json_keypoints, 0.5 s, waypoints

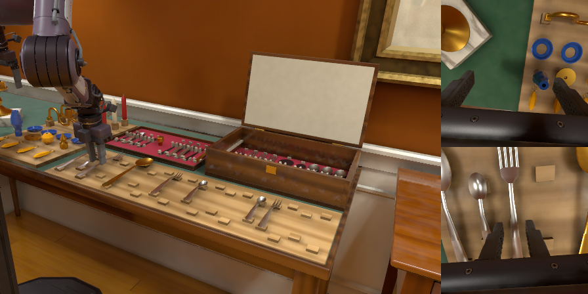R 212 -151 41, 12 0 -99, 0 -100 0, 30. L 295 362 205, 14 5 -99, 3 -100 -5, 110. Base. Camera -554 -937 495, 85 40 -36, 44 -89 5
{"right": {"points": [196.6, -151.7, 159.8, 211.5, -126.5, 40.8, 211.5, -176.4, 40.7]}, "left": {"points": [277.8, 356.0, 323.8, 296.8, 297.2, 202.1, 293.0, 427.0, 208.3]}, "base": [0.0, 0.0, 0.000]}

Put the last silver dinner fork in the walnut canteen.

{"right": {"points": [196.4, -151.4, 147.7, 211.3, -136.7, 28.6, 211.4, -165.6, 28.6]}, "left": {"points": [278.1, 356.1, 323.7, 297.1, 297.3, 202.0, 293.2, 427.1, 208.2]}, "base": [0.1, 0.1, 0.000]}
